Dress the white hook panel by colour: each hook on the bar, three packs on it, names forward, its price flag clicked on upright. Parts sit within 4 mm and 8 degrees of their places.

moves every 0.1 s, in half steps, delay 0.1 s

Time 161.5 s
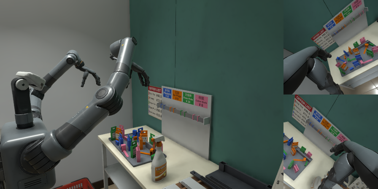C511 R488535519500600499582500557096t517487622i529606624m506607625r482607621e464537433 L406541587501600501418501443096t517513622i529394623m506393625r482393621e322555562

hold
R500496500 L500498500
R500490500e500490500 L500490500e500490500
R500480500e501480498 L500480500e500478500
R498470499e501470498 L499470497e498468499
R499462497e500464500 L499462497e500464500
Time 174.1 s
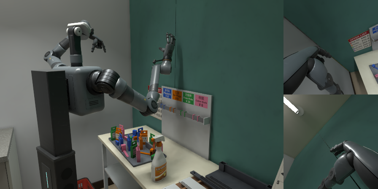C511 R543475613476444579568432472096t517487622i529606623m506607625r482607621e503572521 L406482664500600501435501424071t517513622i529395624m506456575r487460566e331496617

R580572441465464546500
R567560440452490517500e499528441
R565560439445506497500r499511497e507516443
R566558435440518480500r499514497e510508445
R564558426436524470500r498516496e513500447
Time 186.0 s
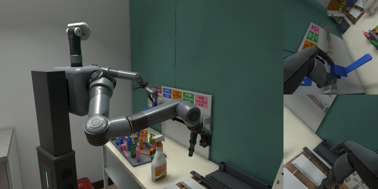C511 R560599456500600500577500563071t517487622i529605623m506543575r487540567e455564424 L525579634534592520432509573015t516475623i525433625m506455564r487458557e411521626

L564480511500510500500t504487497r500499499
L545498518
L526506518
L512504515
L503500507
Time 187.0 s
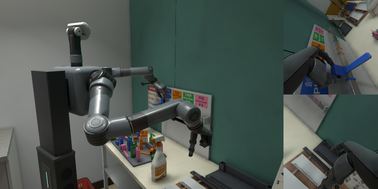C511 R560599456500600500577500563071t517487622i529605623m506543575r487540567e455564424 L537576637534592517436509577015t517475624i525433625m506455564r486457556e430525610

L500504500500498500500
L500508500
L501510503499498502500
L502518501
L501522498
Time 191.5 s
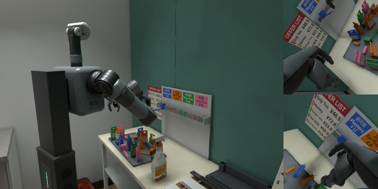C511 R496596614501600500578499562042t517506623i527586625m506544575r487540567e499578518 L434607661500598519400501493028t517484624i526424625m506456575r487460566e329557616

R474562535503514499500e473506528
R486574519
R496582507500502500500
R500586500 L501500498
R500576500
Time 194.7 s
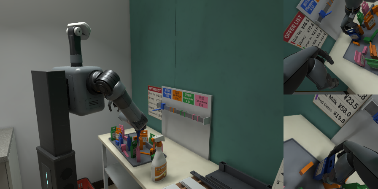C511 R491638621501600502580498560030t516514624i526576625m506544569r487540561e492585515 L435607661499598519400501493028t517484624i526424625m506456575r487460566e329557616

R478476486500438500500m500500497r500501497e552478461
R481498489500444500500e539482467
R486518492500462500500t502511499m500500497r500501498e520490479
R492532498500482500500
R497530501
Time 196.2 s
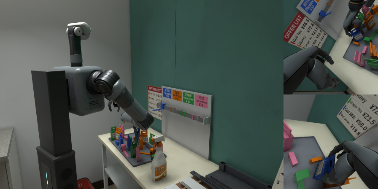C511 R486642618499600502548498588031t516513624i526576625m506545564r486542556e498583509 L435607661499598519400501493028t517484624i526424625m506456575r487460566e329557616

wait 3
Rt501505500i499495499
Rt500499500i500499500
Ri500501500
Rt500499500i500502500
Rt500498500i500502500
Rt500497500i500502500
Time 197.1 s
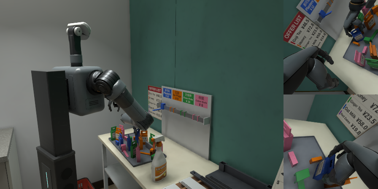C511 R486642618500600502549498587034t516511624i526579625m506545564r486542556e498583509 L435607661499598519400501493028t517484624i526424625m506456575r487460566e329557616

Rt501493500i501508500m500499504r500499504
R501492498t501496500m500499507r500498506
R500480500m500499507r500498507
R500464500m500500506r500499505
R500448500m500500504r500500504
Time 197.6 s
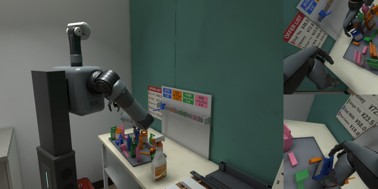C511 R486638618500600502549498587042t517506624i527586625m506543572r487540564e499582509 L435607661499598519400501493028t517484624i526424625m506456575r487460566e329557616

R500442500499500495500m500500503e518482509
R497442501496500488500
R493454503489500477500r500500501
R491464504484498465500
R485478505481498451500
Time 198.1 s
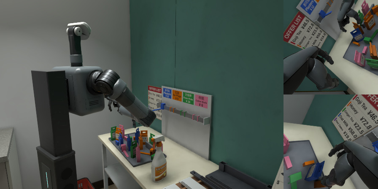C511 R486625618517598496548496588043t517506624i527586625m506543575r487540567e501578515 L435607661499598519400501493028t517484624i526424625m506456575r487460566e329557616

R484488504479498443500
R484494504477498442500
R486502503480498448500
R492522502487498464500
R497536501494498482500e481500519
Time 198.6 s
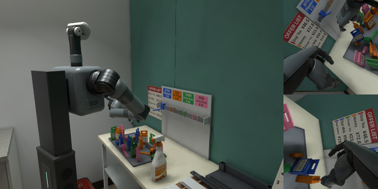C511 R484624619559578481543490590043t517506624i527586625m506543575r487540567e492576530 L434607661499598519400501493028t517484624i526424625m506456575r487460566e329557616

R500528500
hold
hold
R498500499
hold
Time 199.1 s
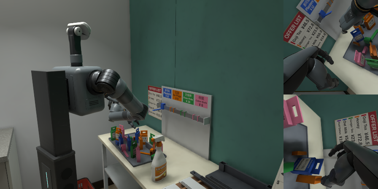C511 R484628619561577481542489590043t517506624i527586625m506543575r487540567e491576531 L435607661499598519400501493028t517484624i526424625m506456575r487460566e329556616

hold
R501508498
R501518498
R500532500500502500500
R499542502
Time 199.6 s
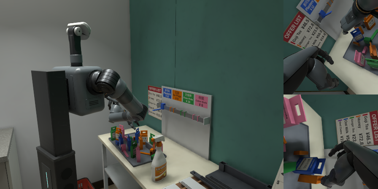C511 R484632618561577480543489590043t517506624i527586625m506543575r487540567e490577531 L435607661499598519400501493028t517484624i526424625m506456575r487460566e329557616

R499548502498500499500
R500546500t500501500i500498500
R498536499499500502500t500507500i499492500
R498522499t500510500i499489500
R498510499t500510500i499488500
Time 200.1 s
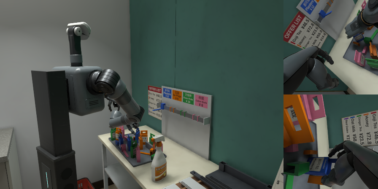C511 R484642619561577479543491590033t517512624i526579625m506543575r487540567e485579531 L435607661499598519400501493028t517484624i526424625m506456575r487460566e329556616

Rt500509500i500495500
Rt501499500i500497499
Rt501503500i499493499m500500498r500500498
Rt501507499i499489498m500500497r500500497
Rm500500497r500500497
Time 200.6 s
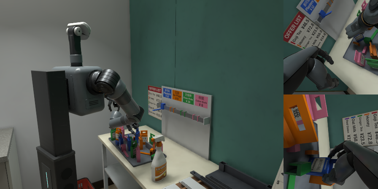C511 R484642619561577479543491590031t516513624i526576625m506543573r487540565e485579531 L435607661499598519400501493028t517484624i526424625m506456575r487460566e329556616

R500498500t501511499i499489498m500500497r500500497
R500488500m500500497r500500497
R502472501m500500497r500500497e514490504
R503446499t502511499m500500497r500500497e525484501
R503426499500496500500e534482495
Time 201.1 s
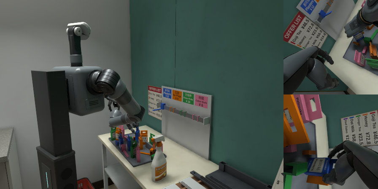C511 R484636619561577479543491590030t516513624i526576625m506544568r487540560e488578531 L435607661499598519400501493028t517484624i526424625m506456575r487460566e329557616

R511420497500486500500m500500497r500501497e548478483
R522426495500474500500e563472470
R534432490500460500500e580462450
R545438488500448500500m500501498r500501499e590450433
R551444486500440500500e591438420
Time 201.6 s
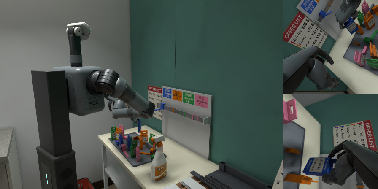C511 R490617618564577498515490598030t516513624i526576625m506544565r487542557e507569521 L434607661499598519400501493028t517484624i526424625m506456575r487460566e329557616

R553446486500436500500e583428410
R555450487500436500500e570420412
R555456491500442500500e554420423
R555466503500458500500
R554480514499474502500
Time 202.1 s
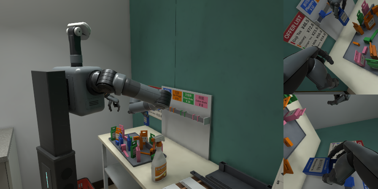C511 R504604616557577530463490593031t516513624i526576625m506545564r487542557e523549501 L435606661499598519400501493028t517484624i526424625m506456575r487460566e329557616

R544492520
R530498516
R515500509502500501500
hold
hold
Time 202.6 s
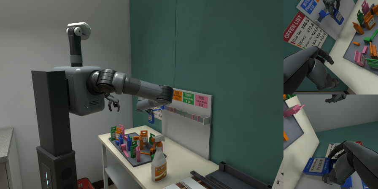C511 R511603620554577533459490591031t516513624i526576625m506545564r487542557e524546501 L435607661499598519400501493028t517484624i526424625m506456575r487460566e329557616

hold
hold
R502500504498502499500
R506500506499504497500
R511500509501506498500
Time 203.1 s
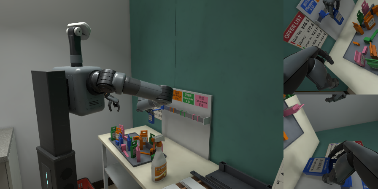C511 R512603620555577532460491591031t516513624i526576625m506545564r487542557e524547502 L435607661499598519400501493028t517484624i526424625m506456575r487460566e329557616

R522500514
R533500518500502500500
R538498523
R538498523
R539498521t503511499r500501500
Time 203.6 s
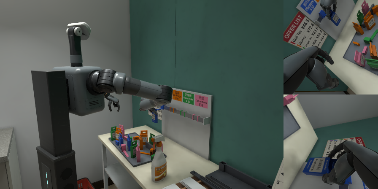C511 R520603626556577531462490592031t516513624i526576625m506545564r487542557e524546505 L435607661499598519400501493028t517484624i526424625m506456575r487460566e329557616

R539498521
R539498521
R535500519
R523502512
R510502506
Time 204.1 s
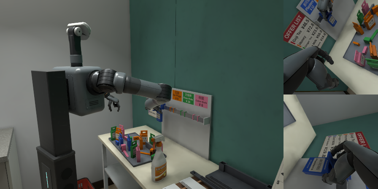C511 R530603631556577531462490592031t517513624i526576625m506545564r486543557e523545509 L435607661499598519400501493028t517484624i526424625m506456575r487460566e329557616

R503502502
hold
hold
hold
Rt501505500i500494500
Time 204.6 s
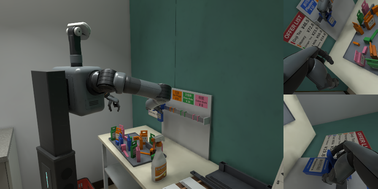C511 R530603631556576531462490592031t517513624i526576625m506545564r486543557e523545509 L435607661499598519400501493028t517484624i526424625m506456575r487460566e329557616

Rt501500500i500499500
Rt500499500i500501500
Rt500499500i500502500
Rt500498500i500502500
Rt500497500i500502500
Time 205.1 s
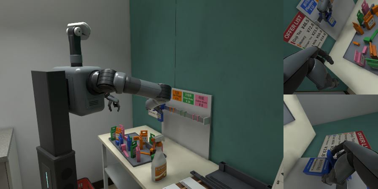C511 R530604631556576531462490592034t517511624i526578625m506545564r486543557e523545509 L435607661499598519400501493028t517484624i526424625m506456575r487460566e329557616

R498500499t500493500i501508500m500499504r500499504
R491498495t500496500m500499507r500499505e503490499
R480494487m500499507r500499505e504492493
R461492479m500500506r500499505
R447494468m500500504r500499504
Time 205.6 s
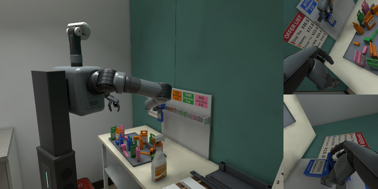C511 R525603628556577531462490592042t517506624i527586625m506543572r487542563e524544507 L435607661499598518400501493028t517484624i526424625m506456575r487460566e329557616

R439490462500498500500m500501503r500499503
R438490460498494499500r500499502
R443496463498480499500
R452504464499466502500
R461512464499450502500
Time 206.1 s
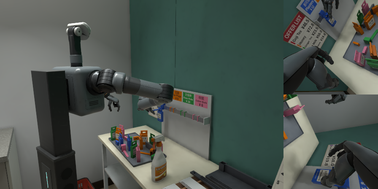C511 R510601619551577539449491586043t517506624i527586625m506544575r487540566e525543498 L434607661499598519400501493028t517484624i526424625m506456575r487460566e329557616

R468516464499436502500
R471518466498428503500
R472520469496426502500
R476520471497426501500e504412547
R478518470497426501500e494434560
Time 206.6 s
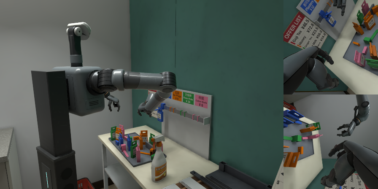C511 R500606610518577561408491539043t517506624i527586625m506544575r487540566e528525499 L435606661499598519400501493028t517484624i526424625m506456575r487460566e329557616

R477520469495424501500e491462565
R478520470495424501500e487478567
R477520469495426501500e482492576
R474518473496426500500e478506578
R472518476497424498500e475514576
